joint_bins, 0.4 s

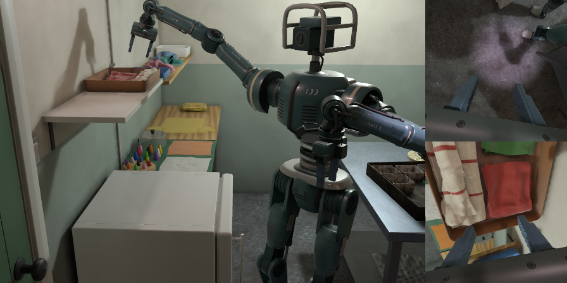R joints -15 130 5 29 -64 96 77, 328 -736 561, 16 -32 -93, 80 -51 32, 68. L joints 73 70 -55 121 95 -109 -36, 368 310 295, 0 -1 -100, -100 -8 0, 56. Torso joints 502. Base. Camera 1318 918 773, -62 -72 -32, -76 65 0

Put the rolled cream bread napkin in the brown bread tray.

131 131 132 146 130 128 93 171 128 128 128 128 128 128 128 130 128 128 128 128
